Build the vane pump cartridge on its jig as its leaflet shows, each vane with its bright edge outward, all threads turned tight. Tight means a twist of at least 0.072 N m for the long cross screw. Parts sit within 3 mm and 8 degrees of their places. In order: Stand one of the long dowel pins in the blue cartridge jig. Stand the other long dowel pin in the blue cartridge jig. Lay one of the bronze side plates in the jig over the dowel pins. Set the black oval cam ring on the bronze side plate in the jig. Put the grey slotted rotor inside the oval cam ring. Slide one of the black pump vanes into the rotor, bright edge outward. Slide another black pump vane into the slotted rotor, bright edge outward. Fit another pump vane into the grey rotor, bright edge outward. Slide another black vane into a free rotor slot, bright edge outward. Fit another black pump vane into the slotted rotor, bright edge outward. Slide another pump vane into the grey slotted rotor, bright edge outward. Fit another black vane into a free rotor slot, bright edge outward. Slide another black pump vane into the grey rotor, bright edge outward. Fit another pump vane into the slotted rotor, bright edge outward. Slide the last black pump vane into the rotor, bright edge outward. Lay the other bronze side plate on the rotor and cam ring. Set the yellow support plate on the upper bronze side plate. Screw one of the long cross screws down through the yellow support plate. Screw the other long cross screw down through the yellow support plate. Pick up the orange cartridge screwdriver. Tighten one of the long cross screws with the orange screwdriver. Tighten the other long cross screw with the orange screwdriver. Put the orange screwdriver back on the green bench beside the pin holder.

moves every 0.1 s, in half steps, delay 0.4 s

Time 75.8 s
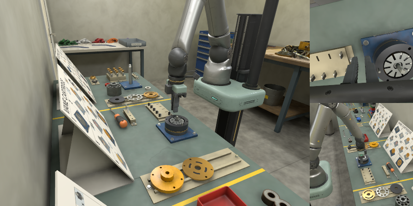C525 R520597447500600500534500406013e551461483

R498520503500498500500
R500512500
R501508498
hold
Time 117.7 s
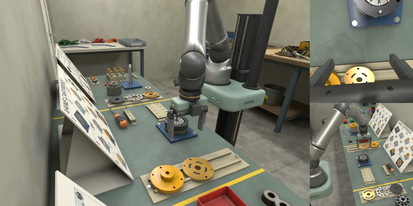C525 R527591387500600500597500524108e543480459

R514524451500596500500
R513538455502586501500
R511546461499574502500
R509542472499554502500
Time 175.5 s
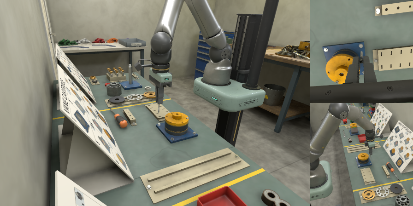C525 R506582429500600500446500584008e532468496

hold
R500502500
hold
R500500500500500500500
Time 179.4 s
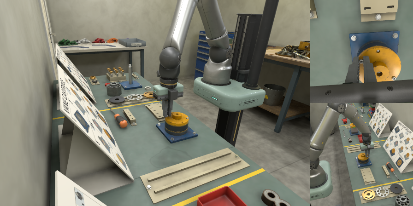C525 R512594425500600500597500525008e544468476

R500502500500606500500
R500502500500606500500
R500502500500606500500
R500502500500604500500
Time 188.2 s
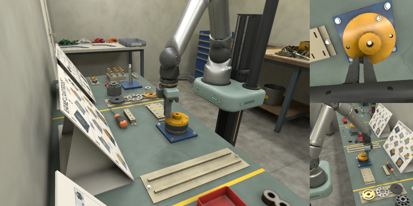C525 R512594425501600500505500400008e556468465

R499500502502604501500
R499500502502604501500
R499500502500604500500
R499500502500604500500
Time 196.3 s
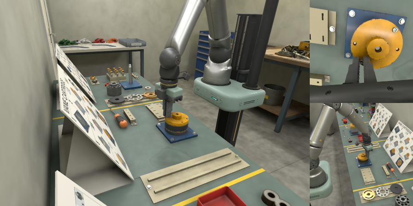C525 R512594425500600500544500410008e553468468

R497500500500606500500
R497500500502606501500e534510471
R497500500502604501500
R499500502502604501500
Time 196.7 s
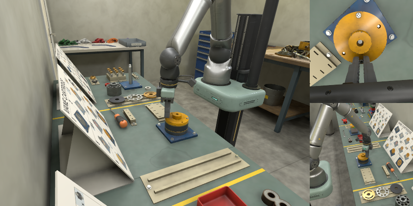C525 R512594425500600500465500406008e559468463

R499500502500604500500
R499500502500604500500
R499500502502604501500
R499500502502604501500
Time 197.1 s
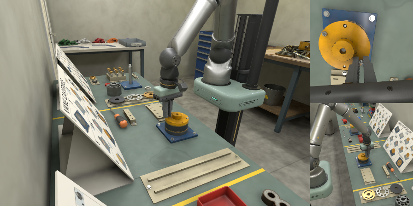C525 R512594425500600500408500461008e566470457

R499500502500606500500
R499500502500598500500
R499500502502560501500
hold
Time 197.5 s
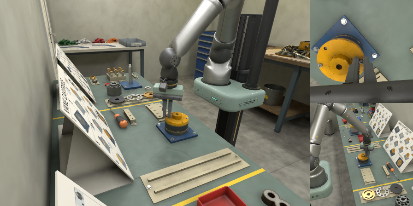C525 R512594425500600500408500540008e572473452

R499500502500502500500
hold
R500500500500500500510
R500500500500498500505
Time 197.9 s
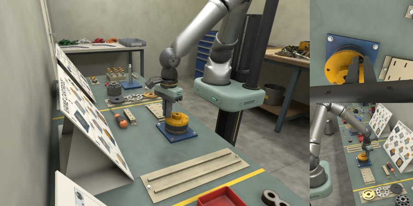C525 R512594425500600500437500577008e576476448

hold
hold
R502500501500492500500
R502500501500456500500
R500500500500416500500
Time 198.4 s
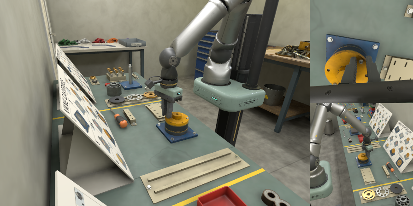C525 R512594425500600500436500577013e576476448

R497500500500398500500
R500500500500396500500
R500500500500396500500
R500500500500396500500
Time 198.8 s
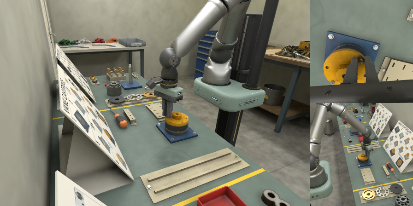C525 R512594425500600500420500560013e573474451

R500500500500396500500
R500500500500394500500
R500500500500394500500
R500500500500396500500
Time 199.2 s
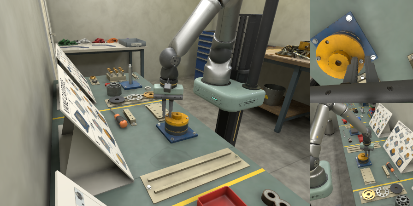C525 R512594425500600500401500483013e566471457

R500500500500396500500
R500500500500396500500
R500500500501396498500
R500500500501396498500
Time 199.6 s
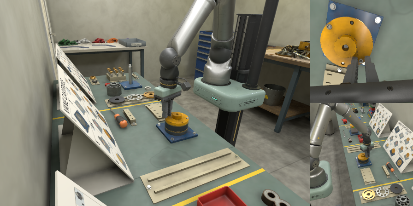C525 R512594425500600500445500417013e560469462

R500500500500396500500
R502500501500396500500
R500500500500396500500e478498516
R500500500500396500500
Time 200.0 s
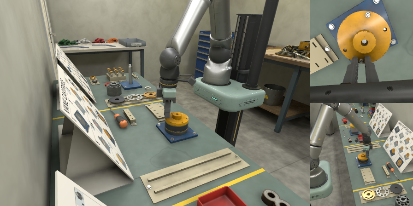C525 R512594425500600500522500403013e554468467

R500500500500396500500
R500500500500396500500
R500500500500396500500
R500500500500396500500
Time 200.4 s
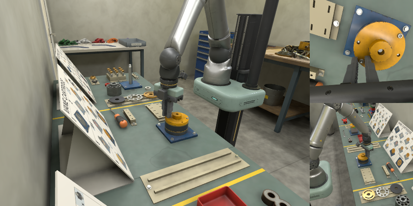C525 R512594425500600500586500449013e549467472

R500500500501396498500
R500500500501394498500
R500502500500396500500
R500500500500396500500
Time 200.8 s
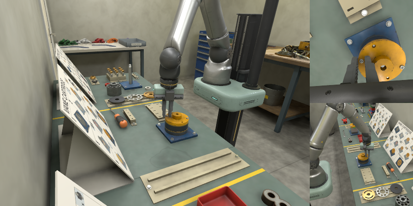C525 R512594425499600500596501527013e543468477

R500500500500396500500
R500500500498396499500
R500500500498396499500
R499500502500396500500
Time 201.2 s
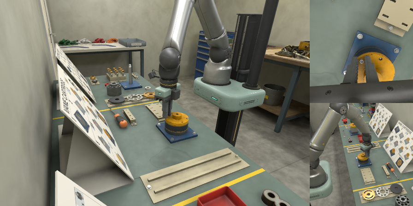C525 R512594425500600500546500589013e536470482

R500500500500396500500
R500500500500404500500e477514518
R500500500500440500500
hold
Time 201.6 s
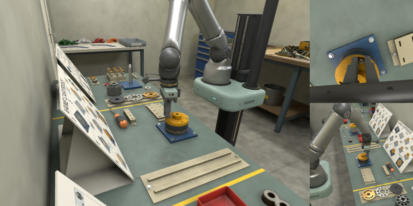C525 R512594425500600500468500595013e529473487

R500502500
hold
R500500500
hold
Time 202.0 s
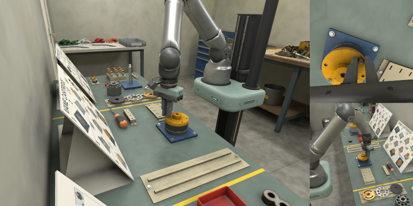C525 R512594425500600500422500562013e526474490

R500500500500500500487
hold
hold
hold
R499500502500524500500
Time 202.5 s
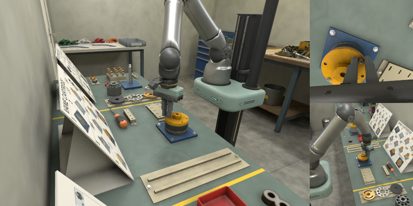C525 R512594425500600500422500562009e526475490

R499500502500568500500
R500500500500596500500
R500500500500604500500
R500500500502606501500
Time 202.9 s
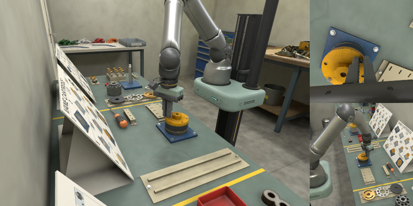C525 R512594425500600500427500568008e527474490

R500500500502606501500
R500500500500604500500
R500500500500604500500
R500500500500604500500
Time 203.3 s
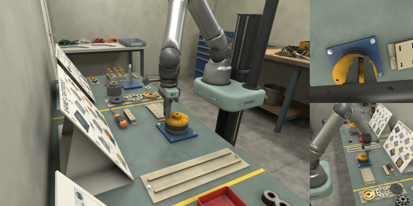C525 R512594425500600500495500600008e533471485

R500500500500604500500
R500500500500604500500
R500500500500604500500
R500500500500606500500
